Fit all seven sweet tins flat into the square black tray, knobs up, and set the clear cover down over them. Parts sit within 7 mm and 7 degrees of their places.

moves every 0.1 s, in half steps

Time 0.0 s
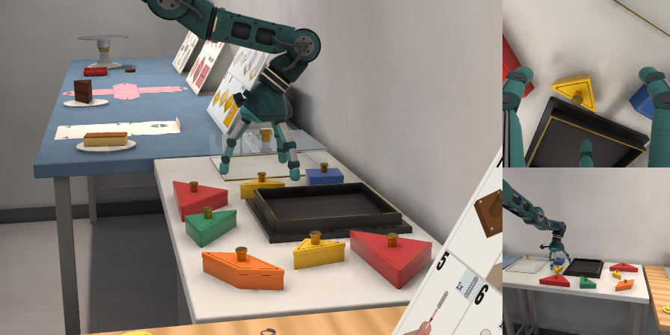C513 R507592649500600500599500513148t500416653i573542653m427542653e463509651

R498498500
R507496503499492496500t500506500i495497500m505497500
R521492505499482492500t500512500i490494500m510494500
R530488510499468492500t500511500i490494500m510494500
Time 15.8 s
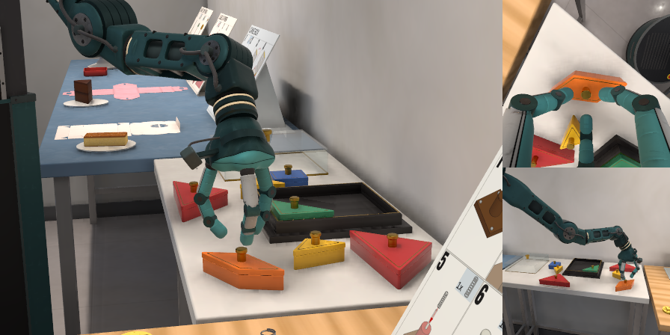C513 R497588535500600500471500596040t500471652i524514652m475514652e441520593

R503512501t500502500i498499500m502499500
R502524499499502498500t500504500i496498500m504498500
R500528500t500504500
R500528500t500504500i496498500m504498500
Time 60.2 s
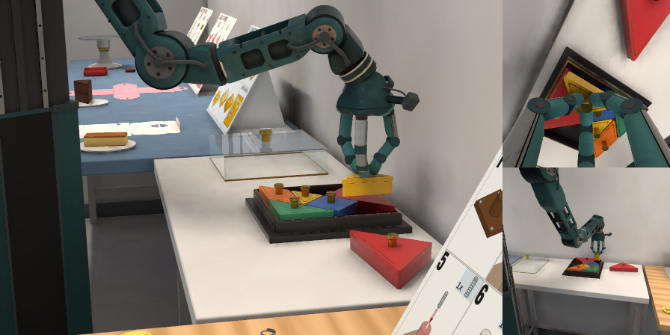C513 R548580592501600500403501477009t500487651i511507651m489506651e466534598

R502522499
R500530500501498502500
R500534500
R500536500
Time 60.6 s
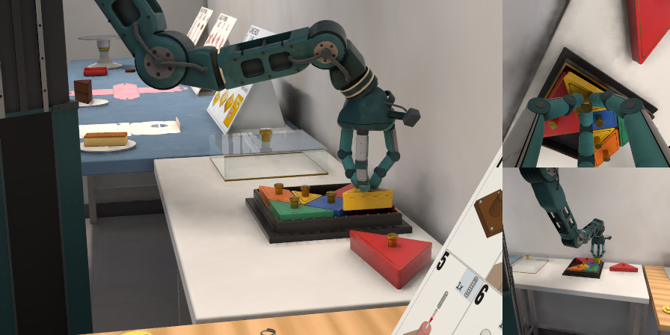C513 R548587592500600500403500476009t500487651i511507651m489506651e466534597

R500534500
R500526500
R500520500
R500514500
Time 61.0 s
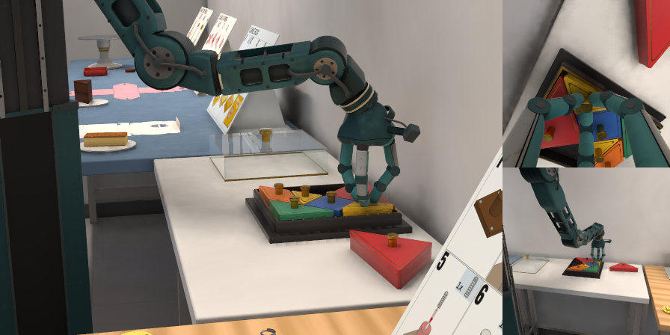C513 R548593592500600500403500476009t500487651i511507651m489506651e466534598

R500508500i492494495m508494496
R500504500
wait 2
Rt500503499i496497498m504497498
Rt500501500i499500500m501500500
Rt500499500i501500500m499501500
R500500500t500498500i501501500m498501500
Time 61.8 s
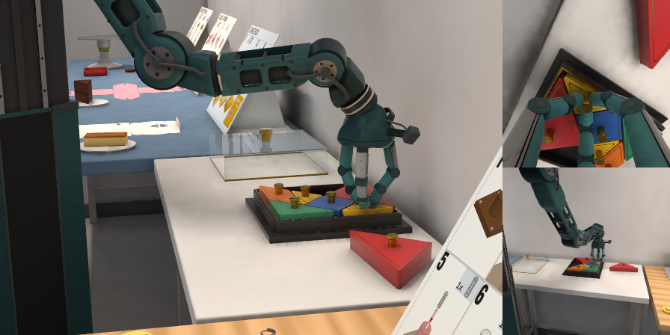C513 R548593592500600500403500476011t500486652i512507652m488507652e466534598

Rt500497500i502501500m498501500
R500496500t500497500i503502500m498501500
R500490500t500490500i509505500m491505500
R499486498t500488500i511506500m489507500
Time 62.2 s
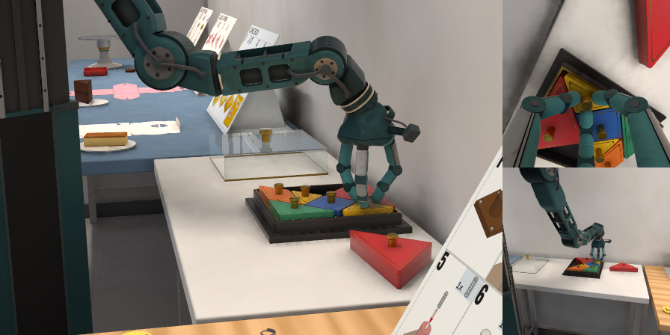C513 R548592592500600500403500476023t500480652i517510652m483510652e466534598

R500478489t500490501i509505501
R502470473500496500500m494503501
R505464448500488500500
R509460425500480500500
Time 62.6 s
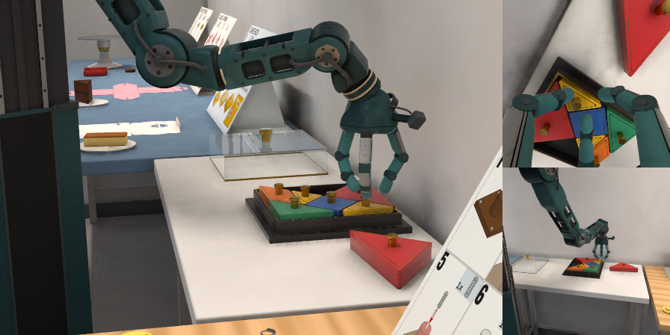C513 R549585584500600500405500470039t500472653i524514653m476514652e467533595

R509456415500474500500
R508454413500472500500
R509456415500472500500
R509456415500472500500
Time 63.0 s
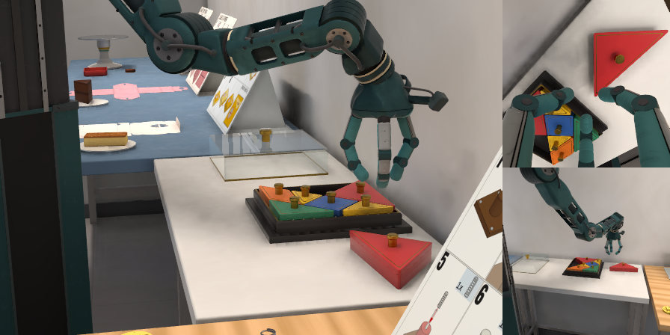C513 R550577567500600500412500453039t500472653i524514653m476514652e474526583

R510456416500472500500
R509458421500474500500
R507466437500484500500
R504476455500492500500
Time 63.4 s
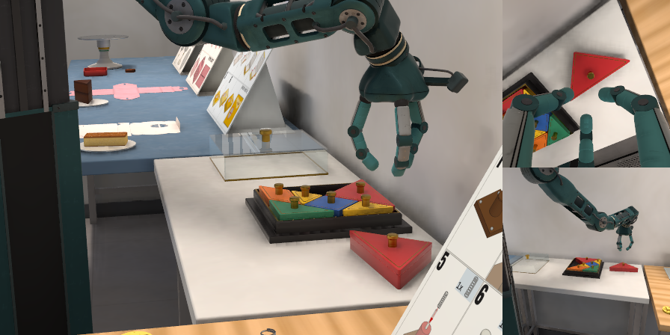C513 R552567550501600500422501438039t500472653i524514653m476514652e480515572

R502488478
hold
hold
hold
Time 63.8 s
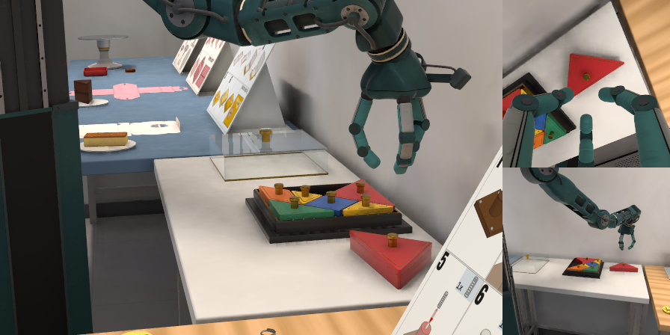C513 R553566548500600500422500437039t500472653i524514653m476514652e481512570

hold
R500504500
R500516500e500516500
R498532501e500534500
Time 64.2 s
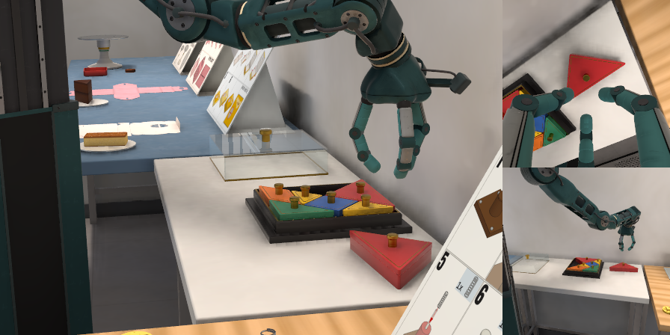C513 R552569548500600500422500437039t500472653i524514653m476514652e481513570

R498546501e500542500
R500550500e500540500
R500544500e500538500
R500538500e502536499
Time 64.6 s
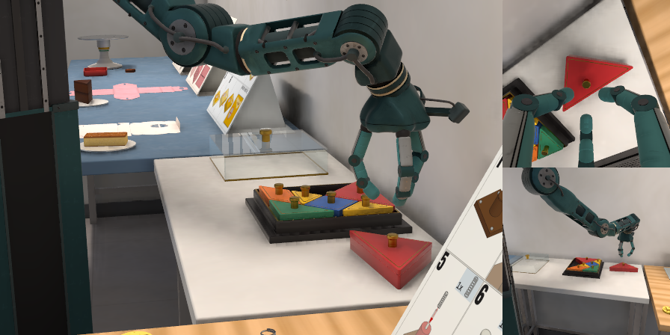C513 R552579548500600500422500437039t500472653i524514653m476514652e481522570

R500536500e502536499
R500534500e502538499
R500534500e500540500
R500528500e502538499
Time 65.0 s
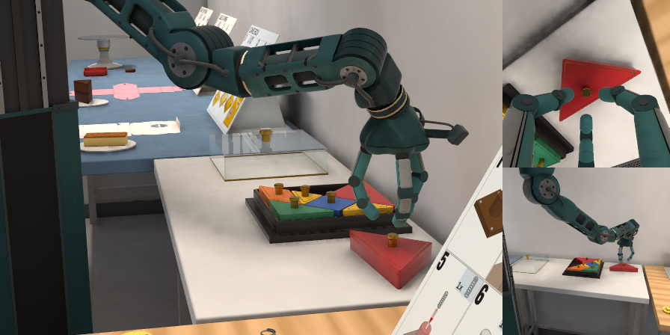C513 R552587548500600500422500437039t500472653i524514653m476514652e481530570

Re502524499
hold
hold
hold
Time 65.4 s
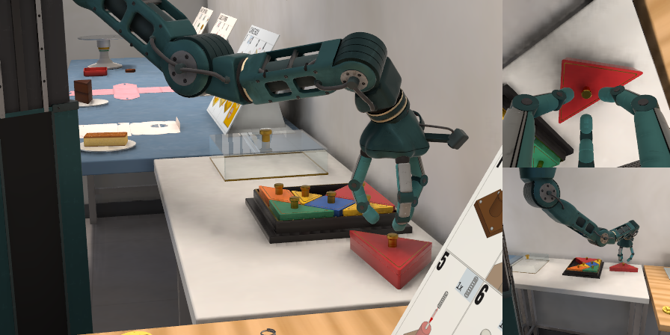C513 R552588548500600500422500437039t500472653i524514653m476514652e481533570

R500502500
Rt500503500i498499500m502499500
R499512498t500505500i495497500m504497500
R499524498t500505500
R500530500t500505500i495497500m504497500
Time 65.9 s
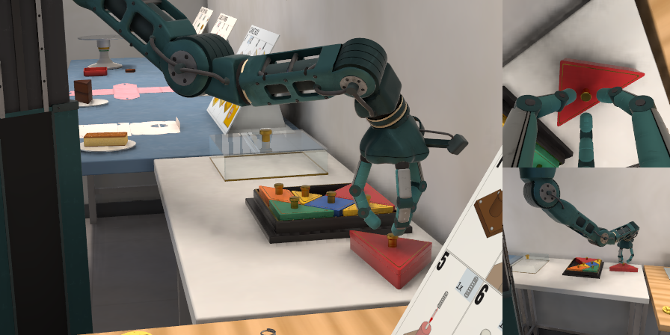C513 R552590548500600500422500437033t500475653i522513653m478513653e481533570

R502528499t500505500i495497500m504497500
R500524500t500505500i495497500m504497500
R500518500t500505500i495497500m505497500
R500510500500502500500t500505500i495497500m505497500
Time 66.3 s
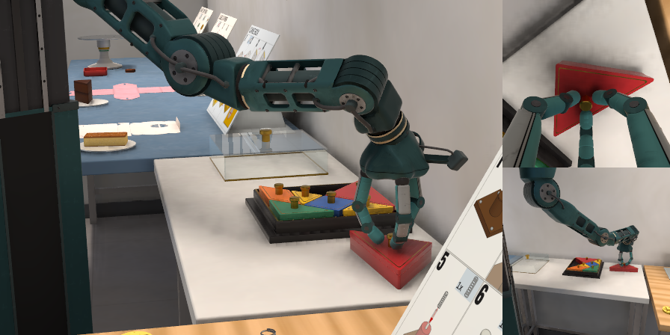C513 R552596548500600500422500437020t500482653i515509653m483510653e482533570

Rt500505500i495497500m505497500
Rt500505500i495497500m505497500
Rt500501500i495497500m505497500
Rt500502499i498499499m502499499
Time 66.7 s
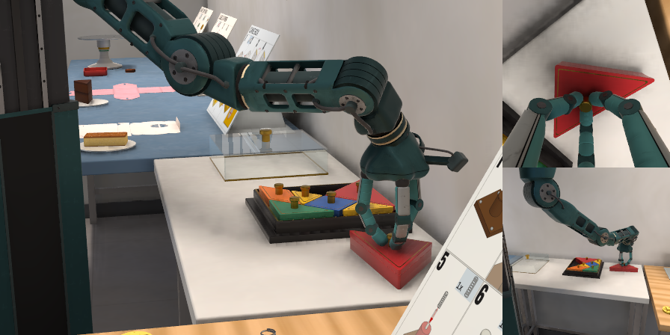C513 R553596548500600500422500438011t500485653i511506654m487507654e482533570

Rt500505497i494496496m506497496
R500502500t500509496i490494494m510494494
R500496500t500510495i489493493m511493493
R498476501500496500500
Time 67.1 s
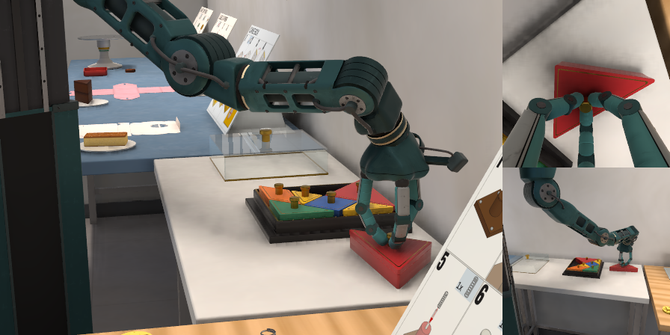C513 R552595548500600500422500438009t500487652i510506652m488507652e482533570

R499454503499490498500
R497436510496470495500
R493430520494446490500
R491442525489436483500
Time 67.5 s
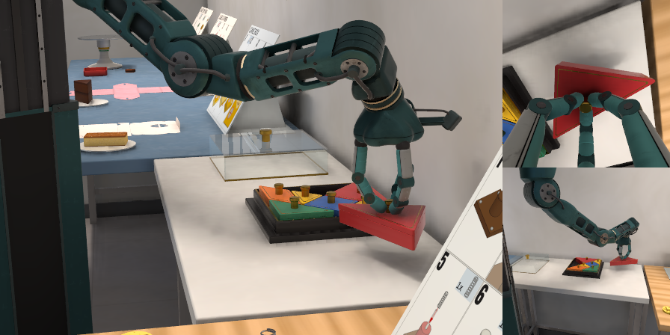C513 R552582550507600497443501418009t500487652i510506652m489507652e481534570

R489460526482434477500
R488472529476436473500
R488476530475442469500
R487482531469446465500
